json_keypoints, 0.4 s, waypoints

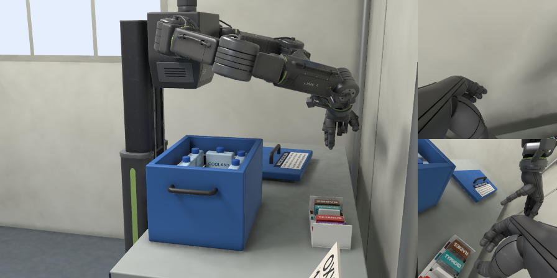R 523 -183 267, -1 0 -100, -6 100 0, 21, tips 13 23 104, 20 56 105, 5 56 105, -8 34 55, -18 32 50. L 553 -20 282, 10 -34 -93, -96 -28 0, 81, tips 13 11 103, 18 -90 104, 3 -90 105, -10 -90 102, -24 -88 86. Base. Camera 502 -1490 580, -24 94 -23, 97 24 0
{"right": {"points": [523.2, -182.6, 387.3, 523.8, -203.0, 267.3, 521.4, -162.4, 267.2], "thumb": [13.0, 23.0, 104.0], "index": [20.2, 56.5, 105.3], "middle": [5.0, 56.0, 105.0], "ring": [-8.5, 34.0, 55.2], "little": [-17.7, 32.3, 49.7]}, "left": {"points": [540.3, 21.1, 393.8, 504.2, -33.7, 281.4, 600.9, -5.7, 281.8], "thumb": [12.5, 10.8, 103.1], "index": [17.9, -89.7, 104.0], "middle": [3.4, -89.6, 105.1], "ring": [-10.3, -90.4, 102.4], "little": [-23.6, -87.8, 85.8]}, "base": [0.0, 0.0, 0.000]}

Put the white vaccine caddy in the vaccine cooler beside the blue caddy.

{"right": {"points": [528.7, -177.2, 231.0, 529.9, -197.1, 110.9, 527.0, -156.9, 111.0], "middle": [5.0, 56.2, 105.0], "ring": [-8.5, 34.0, 55.3], "little": [-17.4, 32.3, 49.7]}, "left": {"points": [540.2, 21.5, 393.9, 504.2, -33.4, 281.6, 600.8, -5.3, 282.0], "thumb": [12.6, 10.1, 103.3], "index": [17.9, -89.7, 104.1], "middle": [3.4, -90.1, 104.9], "ring": [-10.3, -89.9, 102.2], "little": [-23.7, -87.7, 85.7]}, "base": [0.1, 0.0, 0.000]}
